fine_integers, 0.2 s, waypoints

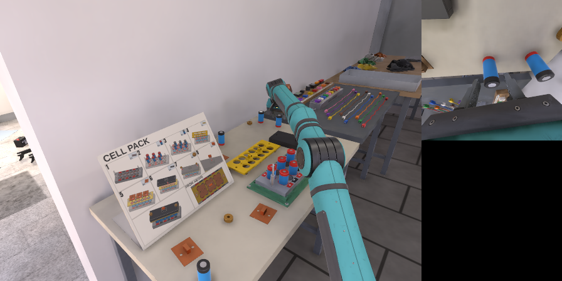R 462 -1056 64, -5 -52 -85, 100 -9 0, 51. Base. Camera 292 273 605, 36 -81 -46, -92 -39 -5
46175,-105648,6392,20050,18228,-5669,5127,0,0,0

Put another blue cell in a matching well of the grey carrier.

46176,-105652,6350,20053,18236,-5661,1641,-1,-9,2
